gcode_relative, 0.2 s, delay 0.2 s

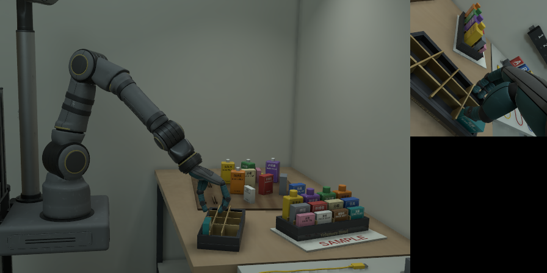R 436 -206 87, 3 -6 -100, 94 -33 5, 27, tips 12 20 105, 18 60 105, 3 59 105. Base. Camera 170 -1405 470, 19 97 -16, 98 -19 2

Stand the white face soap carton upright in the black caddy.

G91 G1 X25.3 Y37.4 Z1.7 A1.9 B-0.2 C4.0 S27.3
